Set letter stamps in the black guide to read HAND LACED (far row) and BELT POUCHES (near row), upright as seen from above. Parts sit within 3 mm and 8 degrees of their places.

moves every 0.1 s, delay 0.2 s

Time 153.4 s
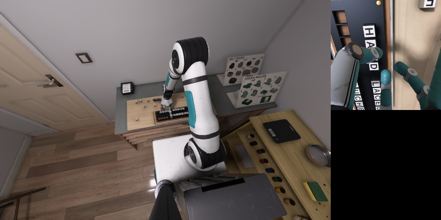C560 R496708380492600500574506566029t500478647i612464629m513519647r487518646l389464631e517556334 E490560

R442499511499520498500
R443499510499519498500
R448501509500518498500
R456504508500516498500
R470509506500511499500
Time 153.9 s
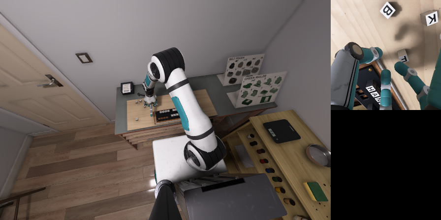C560 R465709386497600500594502535029t500478647i612464629m513519647r487518646l389464631e500565333 E490560

R482513503500507500500
R492513501
R498509500
R501504500
R502501499
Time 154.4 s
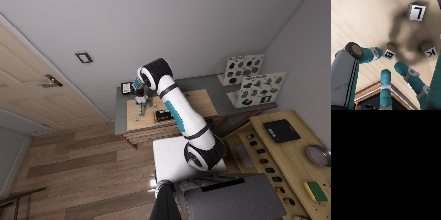C560 R450714389500600500599500517029t500478647i612464629m513519647r487518646l389464631e492576334 E490560

R502499499500500500500
R502499499
hold
R502503500500498500500
R503506500500497500500t500502500m499499500r500499500
R503510500t500501500r500500501
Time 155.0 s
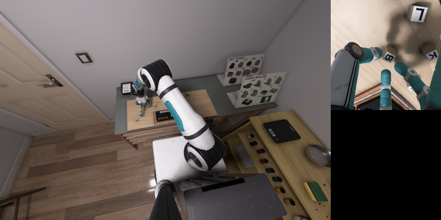C560 R450715389500600500598500517029t500478647i612464629m513519647r487518646l389464631e491577335 E490560

R502510499t500504498i498500502m498497499r502497499l500500499
R502508499t500501500i500500499m499499500r501500500l498499498
R501504499t500504500m498497500r502497500l498499498
Rm498497501r504495501
Rt500504500m497496500r504494500
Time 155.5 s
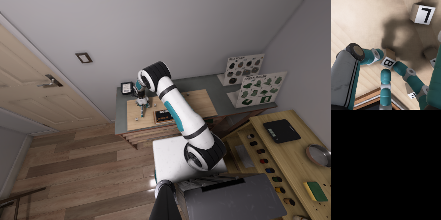C560 R450720389500600500598500520024t500481646i612463630m512517646r488517646l390464632e491580336 E490560

R501499500t500504500m497496500
Rt500501500m499499499
R501497499t500503498i503499497m498496498r502498498l499500499
R501494499t500507496i501500500m496494496r504495497l502501502
R501485499i497501503m497494496r503496497l506502505
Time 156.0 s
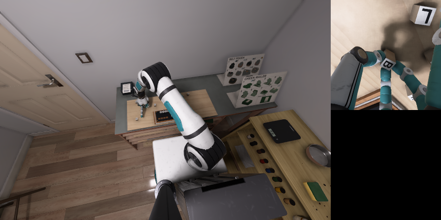C560 R450721389500600500598500520016t500484647i609465633m510514647r491512647l388464630e491581336 E490560

R502477499500499500500i495502504m496494497l508503506
R506470495500496500500i494502505r502497498l507502505
R511469490500491500500t500507496i494502505m496493496r503496498l506502505
R520475483500483500500t500508496i495502504m495492496l506502504
R529485475500475500500t500509495i497501502m495491495r504495497l506502504
